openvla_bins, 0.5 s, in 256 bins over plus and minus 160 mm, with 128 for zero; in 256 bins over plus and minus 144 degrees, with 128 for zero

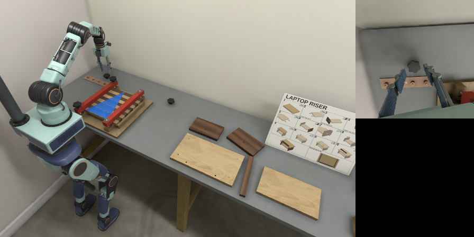R -536 -364 1714, -1 73 68, 96 20 -21, 57. Base. Camera 991, 2 -73 -68

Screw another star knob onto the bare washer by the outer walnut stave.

125 145 145 128 128 128 106 128 128 128
